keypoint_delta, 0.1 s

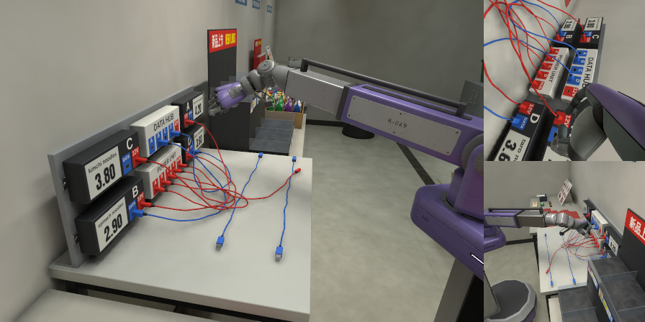R -88 290 1104, -58 63 52, -64 4 -77, 5, tips 18 30 104, 18 65 104, 6 36 83, -8 30 76, -18 31 68. Base. Camera 1354, 1 39 92, 100 -2 0

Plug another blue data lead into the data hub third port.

R524505489523500515524499527t500500500i500499499m500501502r499501501l500500501 B500500500
